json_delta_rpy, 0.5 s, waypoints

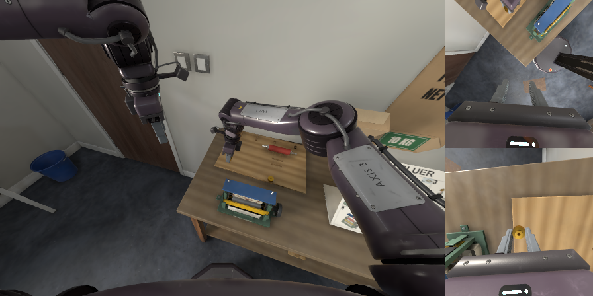R 608 -35 887, 2 6 -100, 95 -30 0, 26. L 453 168 1180, 0 0 -100, -94 -35 0, 44. Base. Camera 137 1 1450, 69 0 -73, 0 -100 0

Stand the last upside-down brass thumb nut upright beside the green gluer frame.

{"right": {"position": {"x": -0.6, "y": 0.5, "z": 42.6}, "rotation": {"roll": 0.3, "pitch": 0.0, "yaw": -0.2}, "grip": 0.00}, "left": {"position": {"x": -0.4, "y": -9.8, "z": 6.2}, "rotation": {"roll": -8.4, "pitch": -5.5, "yaw": -28.5}, "grip": 0.35}, "base": {"forward": 0.0, "left": 0.1, "turn_left": 0.0}}
